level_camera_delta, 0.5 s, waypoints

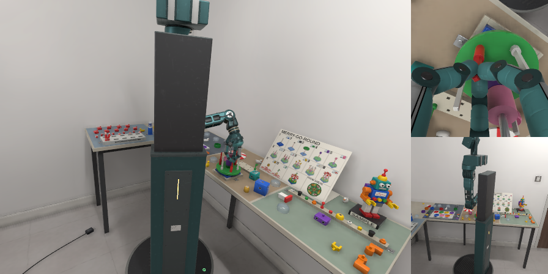R 193 467 1040, 1 100 0, -60 0 80, 2, tips 0 -10 152, 5 3 150, -10 6 152. Base. Camera 1391, 3 32 95, 100 -9 0

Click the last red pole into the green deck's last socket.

R501505501500500501498t500505498i497498498m507496497 B500500500
